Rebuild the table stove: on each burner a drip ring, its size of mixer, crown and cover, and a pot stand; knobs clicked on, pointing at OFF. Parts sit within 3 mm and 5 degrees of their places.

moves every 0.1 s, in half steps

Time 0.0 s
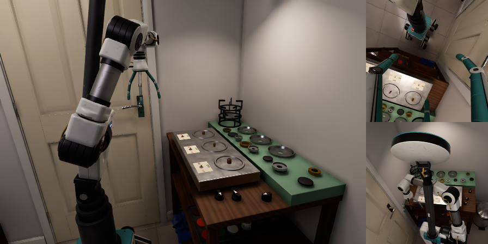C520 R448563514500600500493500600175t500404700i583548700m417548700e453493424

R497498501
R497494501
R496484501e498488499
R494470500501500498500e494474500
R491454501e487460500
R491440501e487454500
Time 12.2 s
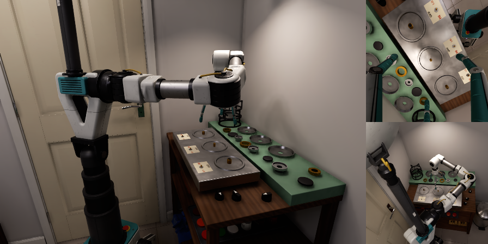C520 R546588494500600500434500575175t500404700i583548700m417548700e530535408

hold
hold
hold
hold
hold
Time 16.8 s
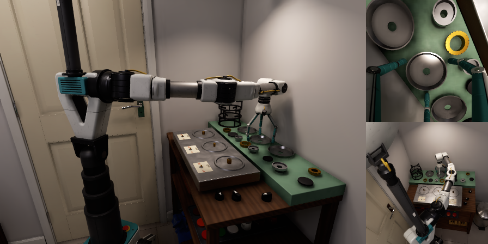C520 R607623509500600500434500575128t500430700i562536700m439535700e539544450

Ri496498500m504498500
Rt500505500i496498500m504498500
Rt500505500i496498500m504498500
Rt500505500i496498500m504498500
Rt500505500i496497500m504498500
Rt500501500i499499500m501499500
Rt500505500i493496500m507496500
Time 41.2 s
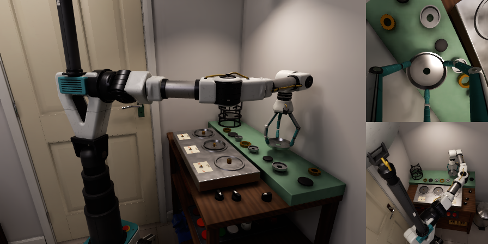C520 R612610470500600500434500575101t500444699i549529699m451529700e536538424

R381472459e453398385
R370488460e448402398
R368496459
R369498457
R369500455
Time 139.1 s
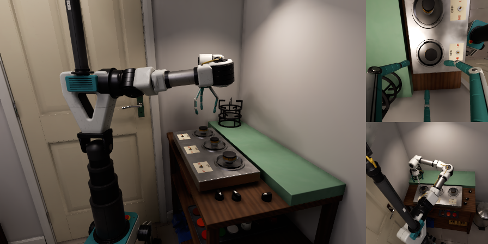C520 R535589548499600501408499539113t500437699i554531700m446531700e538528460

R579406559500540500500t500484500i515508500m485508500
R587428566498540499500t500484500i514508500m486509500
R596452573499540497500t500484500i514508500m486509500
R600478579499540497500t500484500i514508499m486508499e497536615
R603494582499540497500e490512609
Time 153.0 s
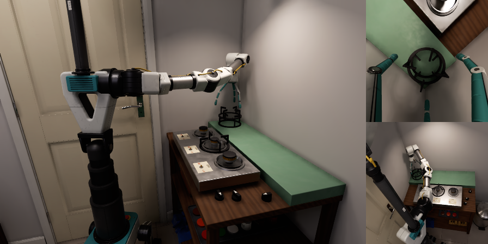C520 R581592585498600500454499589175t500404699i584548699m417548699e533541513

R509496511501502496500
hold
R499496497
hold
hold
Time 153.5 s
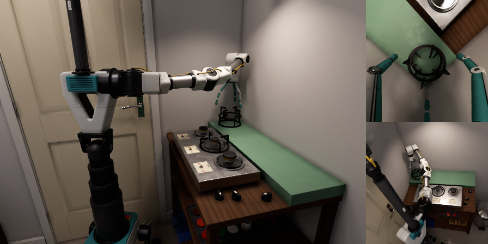C520 R583591587499600500454499589175t500404699i584548699m417548699e532540515

R495512496
R496532494
R498558495
R497574497
R497580497
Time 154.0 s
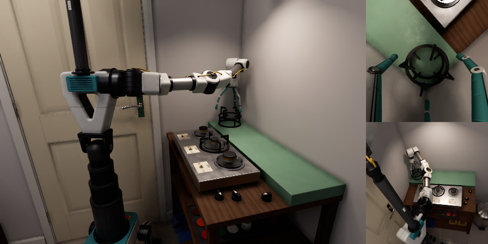C520 R583601587499600500454499589175t500404699i584548699m417548699e532543514

R495576496
R495560496
R495542496
R497522497
hold
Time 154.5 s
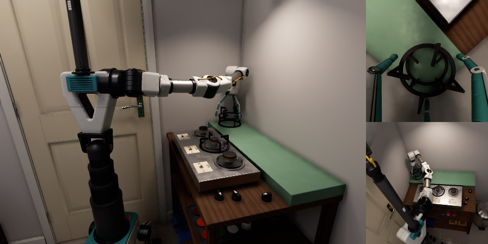C520 R583612587499600500454499589175t500404699i584548699m417548699e532549512

hold
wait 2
Rt500506500i494497500m504497500
hold
Rt500506500i495497500m504497500
Rt500506500i495497500m504498500
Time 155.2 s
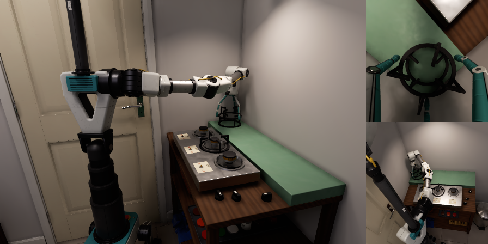C520 R583612587499600500454499589167t500411699i578545699m421545700e532549512

Rt500506500i495497500m504498500
Rt500506500i495497500m504498500
Rt500501501i500500501m504498500
Ri500500501m504498500
R494496498m504498500
Rt500505501i493496502m505497502
Rt500515502i481489503m517490503
Rt500524503i470483504m529483504
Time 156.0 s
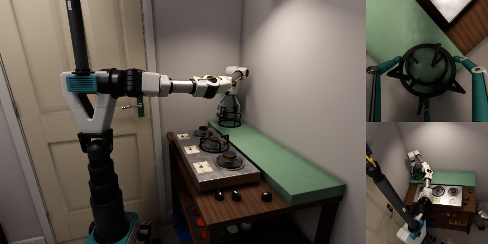C520 R583612587499600500454499589153t500417700i573543700m429541700e532549512

R497492497t500526503i467481504m532482503
R497482497m532482503
R494466494i468480504
R487446487t500523503m533482503
R473442474
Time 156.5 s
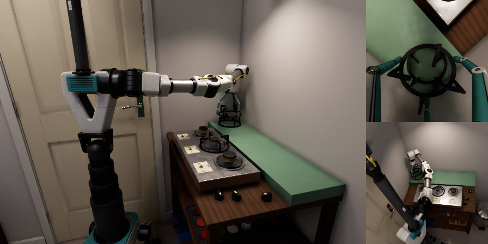C520 R582608586499600500454499589152t500418700i573543700m430541700e533548511

R457448460
R443464445500498500500
R435478438500492500500
R432488434500482500500
R430492434499470502500
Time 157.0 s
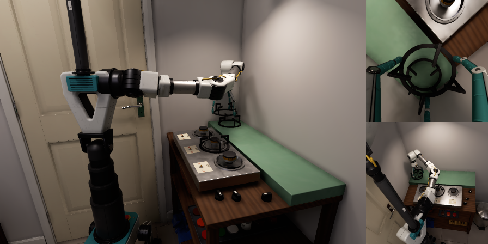C520 R571603576501600501449500586152t500418700i573543700m430541700e538548495

R430494434499460502500
R430494434499454502500
R430494434499452502500
R430494434499452502500
R430494434499454502500
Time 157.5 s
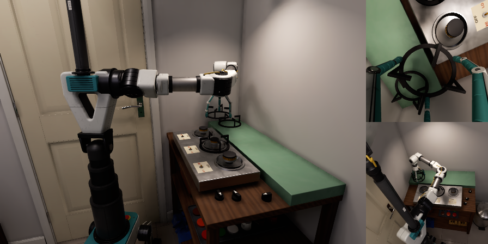C520 R557603562500600500424500565152t500418700i573543700m430541700e540541476

R430494434499454502500
R432494434501454503500
R432494434501454503500
R432494434499454502500
R432494434499454502500t500524502i466481503m531482502
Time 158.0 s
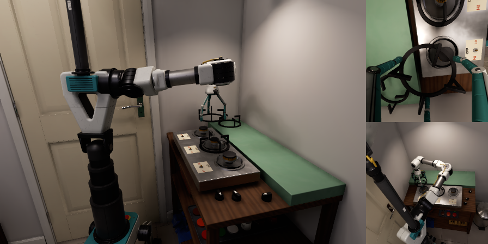C520 R544603549500600501407500537152t500418700i573543700m430541700e538526460

R431496436499454502500
R432502434499454502500
R440516441500458500500
R452538454500466500500
R468556470500478500500
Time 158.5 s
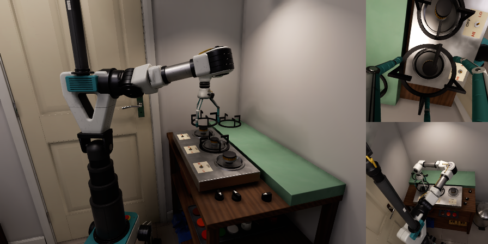C520 R532607538500600501400500508152t500419700i573544700m430541700e534515450

R482564485499488502500
R492558493
R495544496
R497526497
R496510499
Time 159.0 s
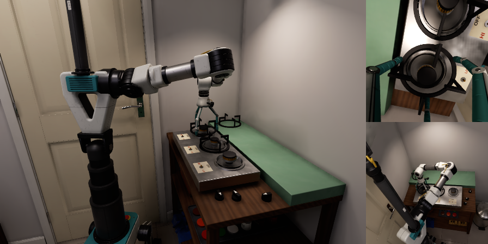C520 R530618536499600500400499505152t500419700i573544700m430541700e535517451

Rt500523503i468480503m532482502
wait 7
R497496497
hold
Rm532483502
hold
hold
R499496502
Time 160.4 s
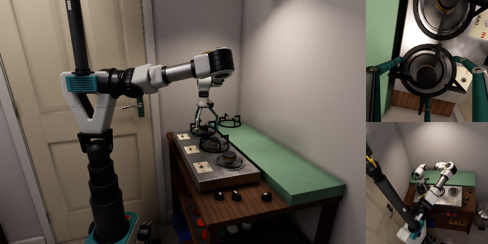C520 R530618536499600500400499505152t500419700i573543700m430542700e535517451

R501500504500502500500
R501512504
R499522502i466481504
R498524499
R497518497
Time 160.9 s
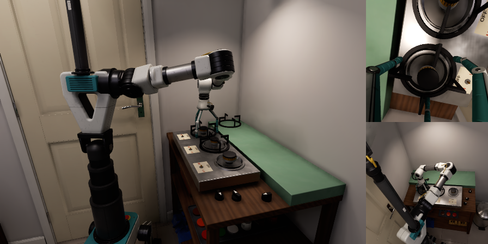C520 R531622537499600500400499506152t500419700i573544700m430542700e535518453

R496510499
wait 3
Rt500518503i475486504m524487503
Rt500506501i492495502m508496502
R498492499t500499500i501500500m499500500
R498488499t500499500i501501500m499500500
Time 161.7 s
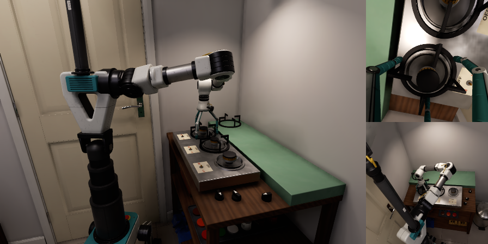C520 R531624537499600500400499506155t500418699i575544700m429543700e536519453

R498474499t500498500i501501500m499501500
R497458497t500498500i502501500m499501500
R497434497t500493500i505502500m495503500e493490483
R497416497t500492500i505502500m493503500
R499408497i502501500
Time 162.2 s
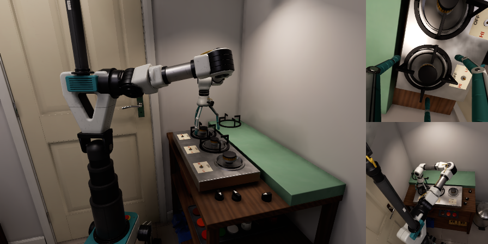C520 R531614537499600501400499506169t500410699i580547699m423546700e535517451

R499416497i500499500
R498440499m499500500
hold
hold
hold
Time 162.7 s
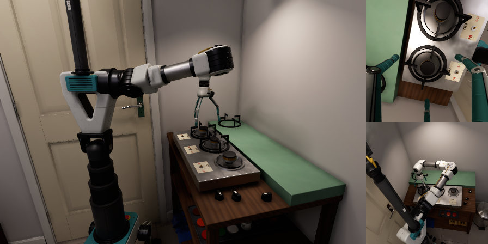C520 R531603537499600501400499506172t500408699i580546700m420547700e534515449

hold
B500499495
B501497481
B502493463
R499498496 B502491449
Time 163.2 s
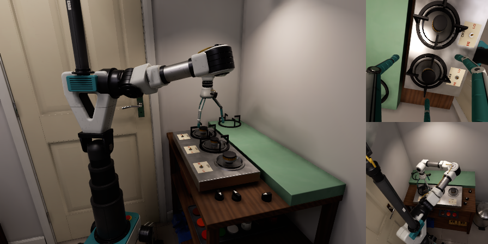C520 R537603527499600500401499513172t500408699i580546700m420547700e533515441

B502489444
B502490447
B501493459
B500497478
hold
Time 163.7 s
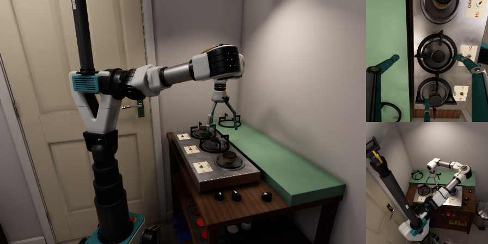C520 R547604505499600501404499527172t500408699i580546700m420547700e531514419

hold
hold
hold
hold
R509494518500510500500t500499500i501501500m499500500
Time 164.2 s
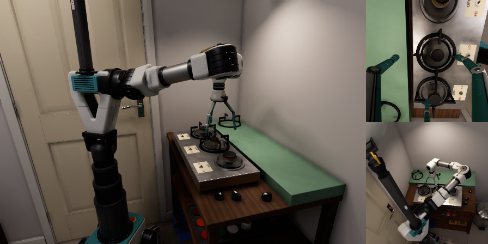C520 R546603506499600501404499527172t500408699i580546700m420547700e530515419

R517492542500522500500t500496500i503502500m497501500
R530492574500530500500i503502500
R541494596500534500500m498501500
R550496614500534500500
R553496624500534500500
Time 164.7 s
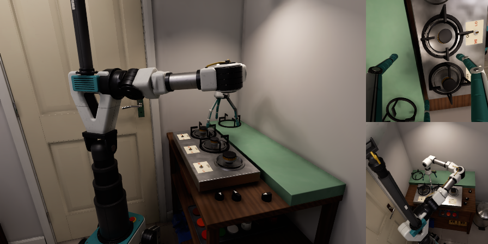C520 R554602523499600501412499547175t500404699i584548699m416548700e539528432

R553496628501534498500
R555496629501534498500e522616651
R553496630499534497500e510588656
R553496630499534497500
R552496632499534497500
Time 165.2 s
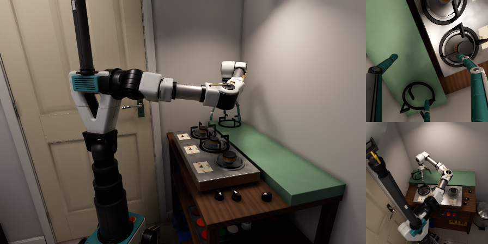C520 R566603550498600500426498567175t500404699i584548699m416548700e544552464

R555494631499534497500
R557494629501534496500
R558496628501534496500
R554498620501534496500
R548502607501532496500
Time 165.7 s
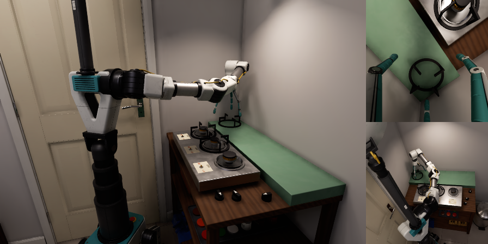C520 R578603577497600500444498583175t500404699i584548699m416548700e539551497

R537508584501526496500
R528516560502520494500
R517516531500512494500
R509512511
hold
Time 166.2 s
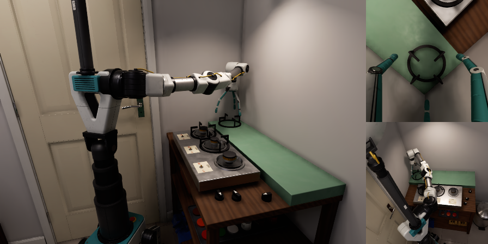C520 R583606587499600500454500589175t500404699i584548699m416548700e531544514

hold
hold
R497498497
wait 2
R493514496502502501500
R492532493
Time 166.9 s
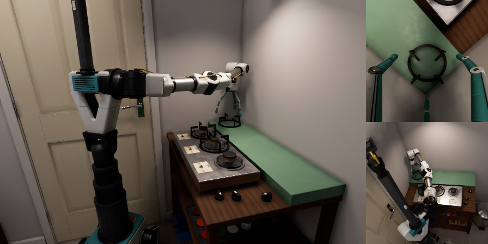C520 R583607588500600500454499589175t500404699i584548699m416548700e532545513

R492560493
R493576496
R495584496
R495580496
R495562496
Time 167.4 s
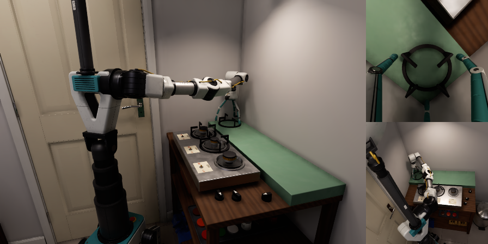C520 R583622587499600501455499589175t500404699i584548699m416548700e531552512

R494544498
R494524498
hold
hold
hold
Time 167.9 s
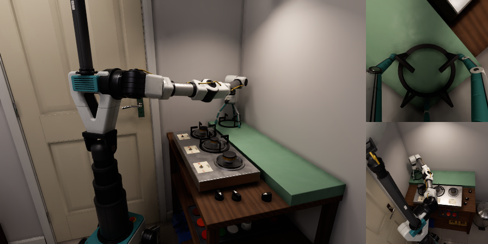C520 R582627587500600501455499589175t500402699i584548699m416548700e531554512

Rt500507501i495497500m505498500
hold
Rt500508501i494497500m505498500
Rt500509501i493496501m507497501
Rt500509502i492495502m508496502
Rt500510502i492495502m508496502
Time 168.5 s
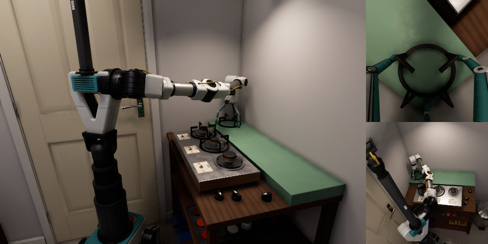C520 R582627587500600501455499589174t500406698i580546698m418547698e531554513

Rt500510502i492495502m508496502
Ri492496502
Rt500509501i492496501m507496501
Rt500509501m507496501
Rt500509501i493496501m507496501
Rt500506501i492496501m507496501
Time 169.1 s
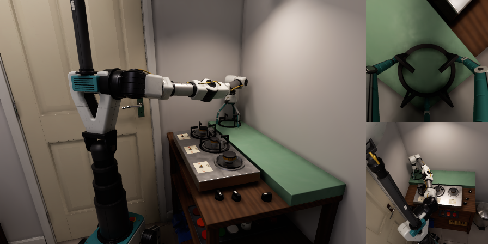C520 R582627587500600501455499589159t500414698i574543698m425543698e531554513

Rt500504502i496498502m507496502
Rm508496502
Rm507496501
Ri498499501
Rt500509502i491495502m508496502
Rt500518503i479488503m519489504
